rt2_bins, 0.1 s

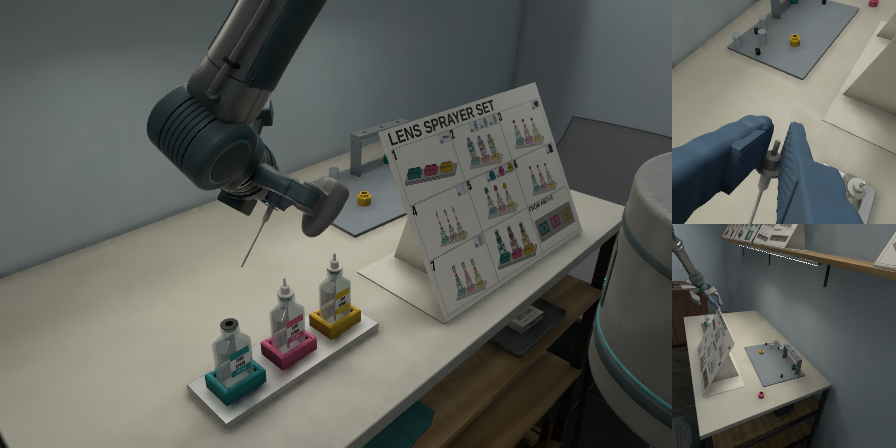R 527 282 207, 40 -68 -61, -92 -29 -27, 10. Base. Camera 2 714 532, 61 -63 -48, -72 -70 -1

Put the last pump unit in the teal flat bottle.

0 119 147 132 106 127 136 236 128 128 128
